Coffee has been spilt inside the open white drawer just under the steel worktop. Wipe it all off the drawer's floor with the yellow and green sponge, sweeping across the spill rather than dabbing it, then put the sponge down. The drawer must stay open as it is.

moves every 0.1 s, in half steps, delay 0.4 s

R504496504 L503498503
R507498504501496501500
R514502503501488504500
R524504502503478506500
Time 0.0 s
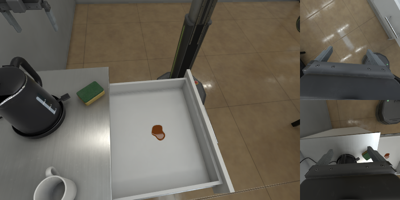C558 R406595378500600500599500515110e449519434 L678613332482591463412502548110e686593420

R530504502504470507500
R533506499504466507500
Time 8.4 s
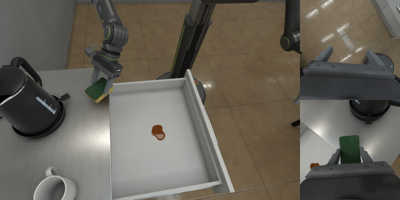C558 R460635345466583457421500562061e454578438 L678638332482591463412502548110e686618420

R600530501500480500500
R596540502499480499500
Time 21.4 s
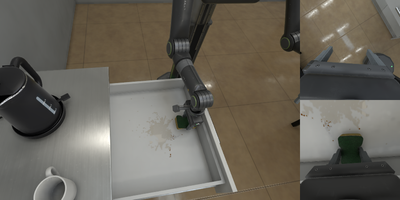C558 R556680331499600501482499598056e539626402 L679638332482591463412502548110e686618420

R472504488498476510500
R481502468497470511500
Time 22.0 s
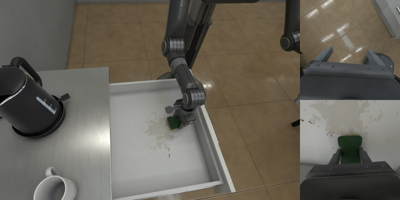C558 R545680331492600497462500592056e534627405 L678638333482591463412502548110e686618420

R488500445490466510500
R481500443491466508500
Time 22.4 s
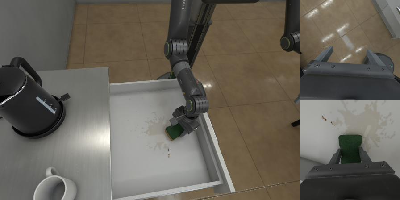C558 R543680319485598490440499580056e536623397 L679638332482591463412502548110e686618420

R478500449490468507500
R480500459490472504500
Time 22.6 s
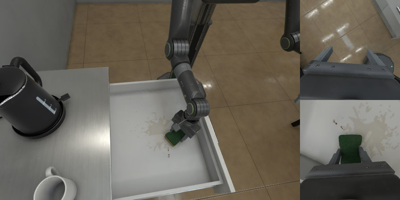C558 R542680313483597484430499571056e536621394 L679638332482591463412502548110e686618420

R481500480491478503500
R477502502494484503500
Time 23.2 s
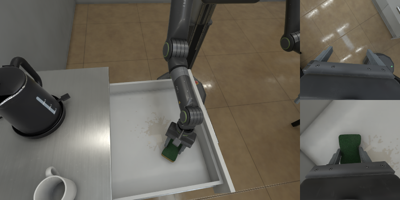C558 R536680299485594470411500545056e533616386 L679638332482591463412502548110e686618420

R462504581503494500500
R460504585503492500500
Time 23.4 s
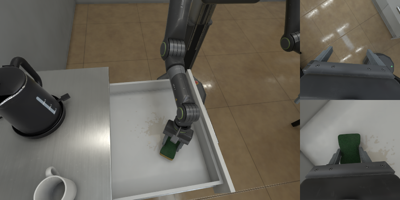C558 R533680302485594469409499542056e531618390 L679638332482591463412502548110e686618420

R459504587503492500500
R459504587503494500500
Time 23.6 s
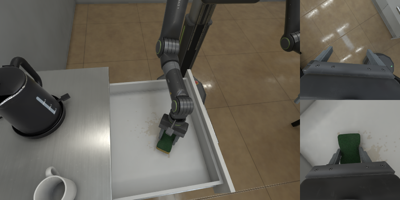C558 R529680310486594469408500540056e526623398 L678638332482591463412502548110e686618420

R459502587503494500500
R459502587503492500500
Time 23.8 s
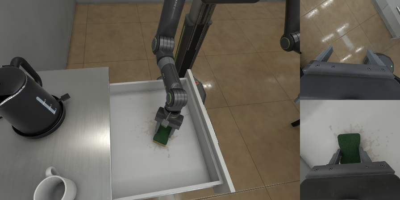C558 R525680318487594469407500538056e522626406 L678638332482591463412502548110e686618420

R460504585503492500500
R463504580504494499500
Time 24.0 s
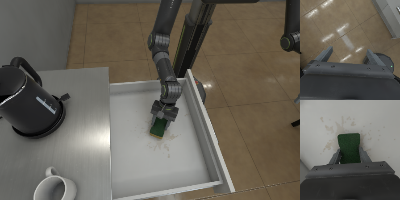C558 R521680327488594469406500535056e517628415 L678638332482591463412502548110e686618420

R470502562504496499500
R481502541
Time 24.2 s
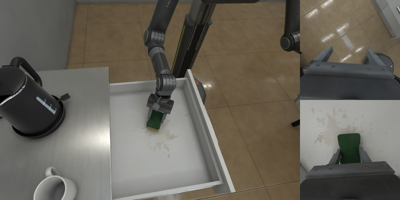C558 R517680336489594469405500532056e512630423 L678638332482591463412502548110e686618420

R491502522
hold
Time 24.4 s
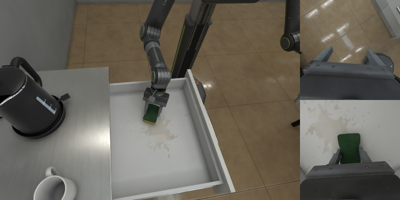C558 R513680344490595469404500530056e507629432 L678638332482591463412502548110e686618420

hold
R498502507
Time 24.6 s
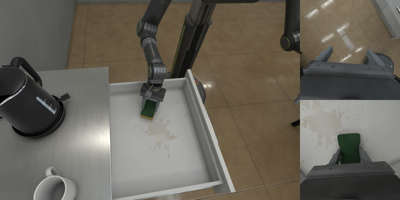C558 R510680349491595470404500528056e503628437 L678638332482591463412502548110e686618420

R497502508
R488502514503500500500
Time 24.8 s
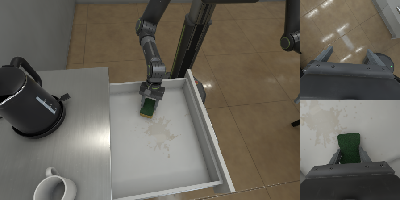C558 R509680351491595470404500528056e502628439 L678638332482591463412502548110e686618420

R476502521506500497500
R458500529509500497500
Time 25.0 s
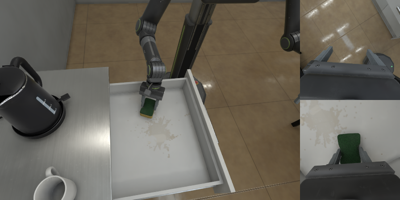C558 R509680351491595470404500528056e502628439 L678638332482591463412502548110e686618420

R444500534511500497500
R436500531511500497500
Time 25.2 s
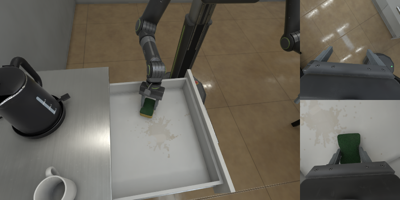C558 R509680351491595470404500528056e501628440 L678638332482591463412502548110e686618420

R434500524510500499500
R435502513507500499500
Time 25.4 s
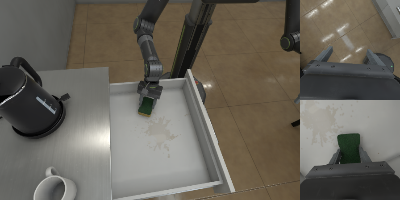C558 R506680353492596472404500528056e499627440 L679638332482591463412502548110e686618420

R439502500
R452502488496502501500
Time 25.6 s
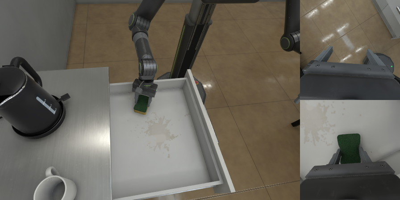C558 R499680356493597476404500528056e493624441 L678638332482591463412502548110e686618420

R471502478491504503500
R495500463486506505500
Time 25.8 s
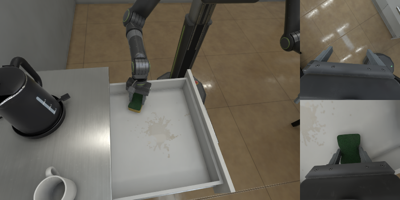C558 R492680358494598479404500528056e486620442 L678638332482591463412502548110e686618420

R515500449477510508500
R529500444471512511500
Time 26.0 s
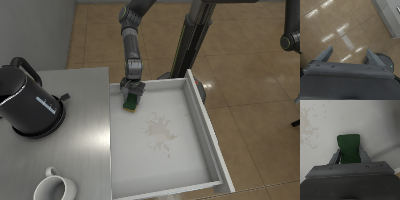C558 R486680357494598480404500528056e482616441 L678638332482591463412502548110e686618420

R535500444470514512500
R531500454473512509500
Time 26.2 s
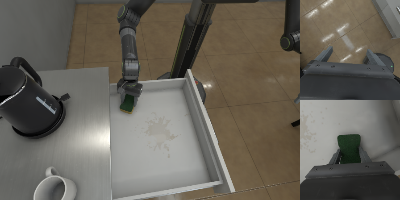C558 R483680354492597476405500530056e480615440 L678638332482591463412502548110e686618420

R523500467480508508500
R513500482489504505500
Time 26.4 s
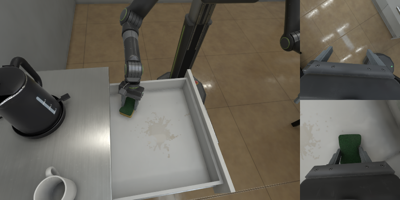C558 R485680349488594468406500534056e483617439 L678638332482591463412502548110e686618419

hold
hold
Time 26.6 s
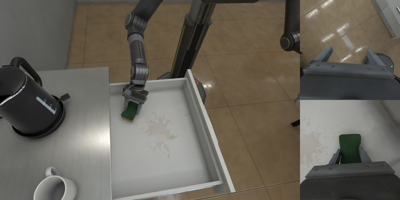C558 R489680343482589459408499539056e489621438 L678638332482591463412502548110e686618419

R503500500499500499500
R503498500
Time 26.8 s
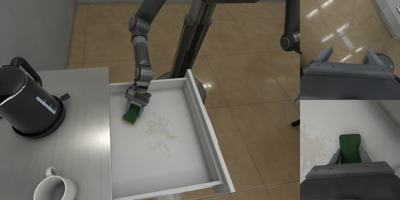C558 R490680340479586454409499541056e493624438 L678638332482591463412502548110e686618419

R503488500
R503470500499502499500
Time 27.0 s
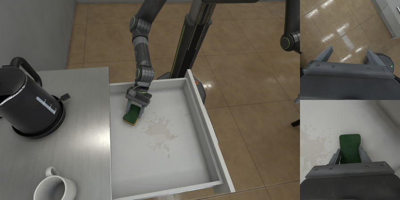C558 R490680340478586454409499541056e494624437 L678638332482591463412502548110e686618420

R501440501499504499500
R500414503500504500500
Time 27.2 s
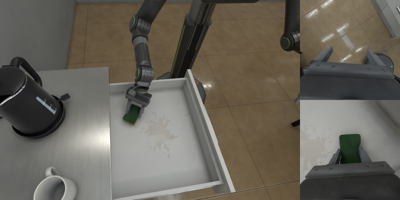C558 R490680339478586454409499541056e494624437 L678638332482591463412502548110e686618420

R497398503500506500500
R497388503500508500500
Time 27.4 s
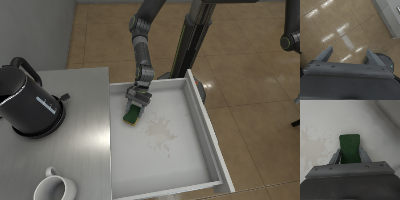C558 R490678339478586454409499541056e494624438 L678638332482591463412502548110e686618420

R496386501500508500500
R489388503500508500500
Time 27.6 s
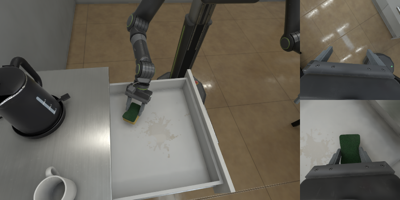C558 R490671339478586454410500543056e491623437 L678638332482591463412502548110e686618420

R465400506500510500500
R436418511500514500500
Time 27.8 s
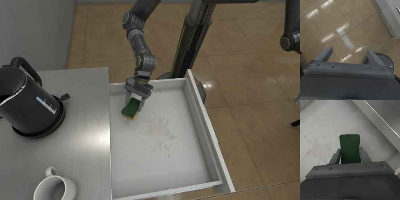C558 R490659340477586454411500545056e486619436 L678638332482591463412502548110e686618420

R413452517500516500500
R398480518500518500500
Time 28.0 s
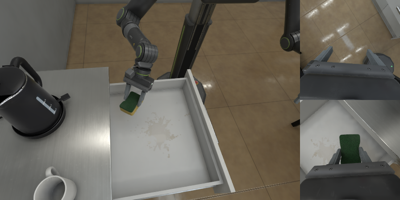C558 R489647340475586455412500548056e480614433 L678638332482591463412502548110e686618420

R391496519500518500500
R394500519499518501500
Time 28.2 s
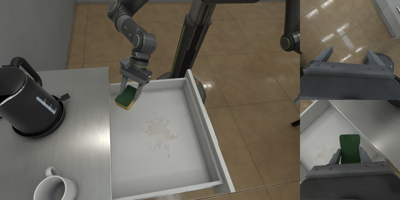C558 R484636340473586456414500552056e472606430 L678638332482591463412502548110e686618420

R406510518499516501500
R420522515500512500500
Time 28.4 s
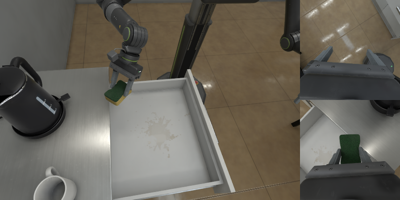C558 R474633342471586458418500557056e462593431 L678638332482591463412502548110e686618420

R449534510501508501500
R477542508501504501529
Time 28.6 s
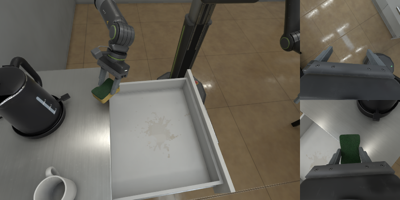C558 R461633344468586460422500563056e456582434 L678638332482591463412502548110e686618420

R496538504
R501526501
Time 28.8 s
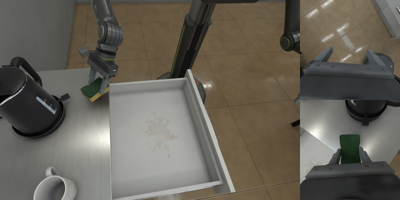C558 R452635345466586462426500567056e453576436 L678638332482591463412502548110e686618420

R503512503499500501500
hold
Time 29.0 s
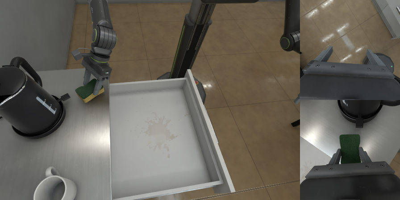C558 R447639346464586463428499569056e453576437 L678638332482591463412502548110e686618420

hold
hold
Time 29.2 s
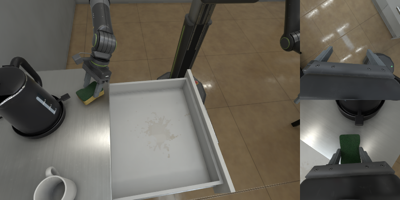C558 R446643346464586464428499569064e455581438 L678638332482591463412502548110e686618420

R501498501
hold
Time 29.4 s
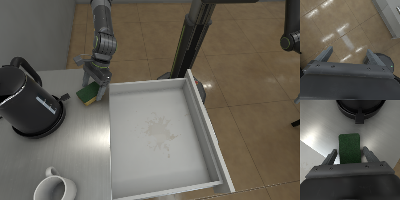C558 R446644346464586463428499569085e456583438 L678638332482591463412502548110e686618420

hold
hold
